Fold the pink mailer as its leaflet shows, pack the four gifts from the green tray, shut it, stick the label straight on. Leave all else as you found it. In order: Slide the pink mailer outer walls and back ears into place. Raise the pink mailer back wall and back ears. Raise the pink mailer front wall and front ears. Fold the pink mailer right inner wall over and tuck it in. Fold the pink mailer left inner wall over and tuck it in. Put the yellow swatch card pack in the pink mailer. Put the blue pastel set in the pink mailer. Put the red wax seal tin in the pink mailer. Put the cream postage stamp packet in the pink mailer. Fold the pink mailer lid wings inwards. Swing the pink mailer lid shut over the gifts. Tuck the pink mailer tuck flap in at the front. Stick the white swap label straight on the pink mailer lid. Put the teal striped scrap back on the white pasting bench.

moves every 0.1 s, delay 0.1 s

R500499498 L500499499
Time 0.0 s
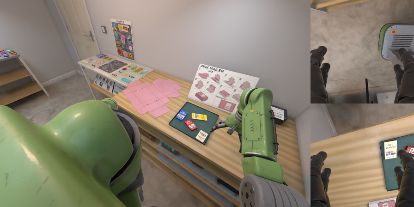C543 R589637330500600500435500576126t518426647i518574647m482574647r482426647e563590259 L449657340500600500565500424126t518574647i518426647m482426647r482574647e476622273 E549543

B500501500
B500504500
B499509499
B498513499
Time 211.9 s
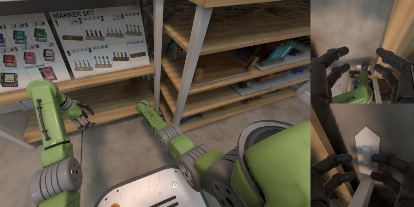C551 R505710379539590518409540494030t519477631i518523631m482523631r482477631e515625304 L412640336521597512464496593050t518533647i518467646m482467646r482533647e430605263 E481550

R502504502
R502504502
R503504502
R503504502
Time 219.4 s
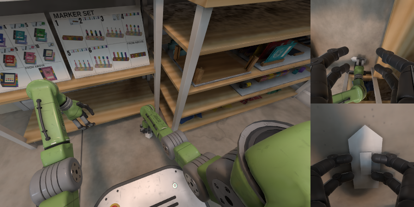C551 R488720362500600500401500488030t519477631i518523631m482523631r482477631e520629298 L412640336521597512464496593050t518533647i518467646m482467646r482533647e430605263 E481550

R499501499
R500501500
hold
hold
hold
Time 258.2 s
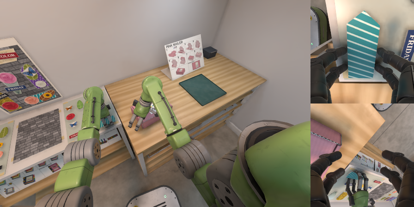C551 R475646337467594489468478408075t519454647i518545646m482545645r482455646e530611278 L419679360500600501451499587056t518535647i518464646m482463646r482534646e436615284 E481550

Rt500499499 Li500487500m500488500
Rt500499500 L500500499500500500500i500493500m500496500
L500499499i500502500m500503500r500503500
Li500506500m500506500
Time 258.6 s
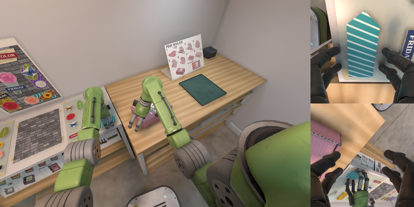C551 R475646337467594489468478408080t519452646i518548647m482548646r482452647e530611278 L419680360500600501451499587078t518544647i518450646m482450646r482542646e435615284 E481550

hold
hold
L501497499
L501495499
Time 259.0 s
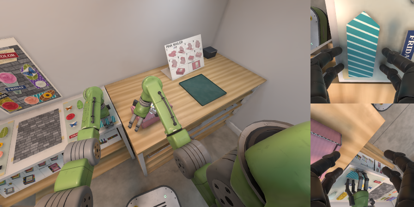C551 R475646337467594489468478408080t519452647i518548647m482548646r482452647e530611278 L419680360500600500451500587073t518544647i518455646m482455646r482544646e435615284 E481550

L500490499
L500484498r500499500
R503499495 L499475492500499499500
R505499490 L497466483500500498500
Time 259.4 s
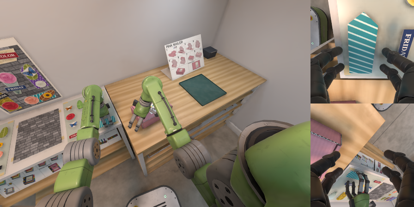C551 R475646337467594489468478408080t519452647i518548647m482548646r482452647e530611278 L419676360500600501451499587072t518544647i518456646m482456646r482544646e436614284 E481550

R507499486e505508492 L494463469501500498500
R509499484e505510491 L491465456501500497500e498501484
R510500484 L490471447501500496500
R509500484 L488476442501500496500
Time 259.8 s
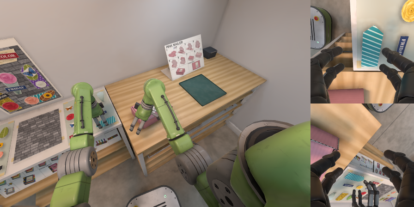C551 R478647332467594489468478408080t519452647i518548647m482548646r482452647e532614274 L417662348503600502450499587072t518544647i518456646m482456646r482544646e435615274 E481550

R509500484e506509490 L488480440500500496500
R509500484 L488483441500500496500
R509500485e505508490 L489487445500500496500
R508499487e505505491 L490489450500500496500e502495480
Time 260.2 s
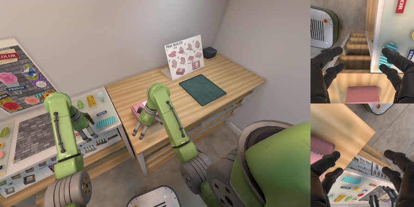C550 R482647326467594489468478408080t519452647i518548647m482548646r482452647e535617269 L412652324508599506450498587072t518544647i518456646m482456646r482544646e436616254 E481550

R505500492 L493493467500500497500
L497498486
R501500499
Le500487499
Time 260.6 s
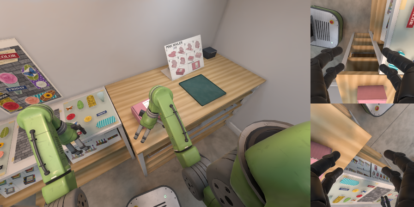C550 R484647323467594489468478408080t519452647i518548647m482548646r482452647e537618267 L409649310512599508450499587072t518544647i518456646m482456646r482544646e437616244 E481550

hold
hold
L501500497
R501499498 L501500497
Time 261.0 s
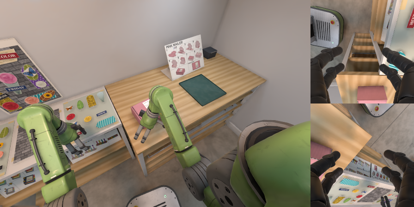C551 R484647322467594489468478408080t519452647i518548647m482548646r482452647e537618265 L409649310512599507450500587072t518544647i518456646m482456646r482544646e437616243 E481550

hold
R501500499
hold
hold
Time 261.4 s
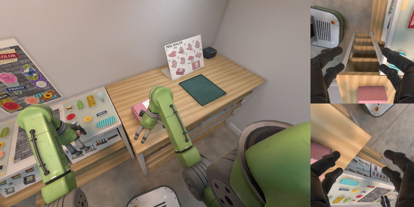C550 R484647322467594489468478408080t519452647i518548647m482548646r482452647e537618266 L409649310512599507450500587072t518544647i518456646m482456646r482544646e437616243 E481550

hold
hold
hold
hold
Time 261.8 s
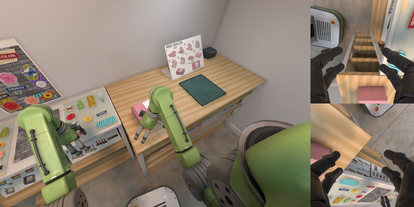C550 R484647322467594489468478408080t519452647i518548647m482548646r482452647e537618265 L409649310512599507450500587072t518544647i518456646m482456646r482544646e437616243 E481550

hold
hold
hold
hold
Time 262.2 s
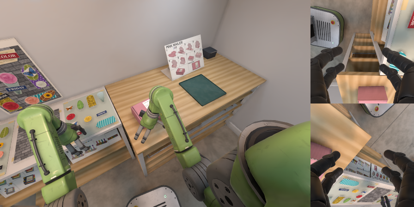C550 R484647322467594489468478408080t519452647i518548647m482548646r482452647e537618265 L409649310512599507450500587072t518544647i518456646m482456646r482544646e437616243 E481550

done
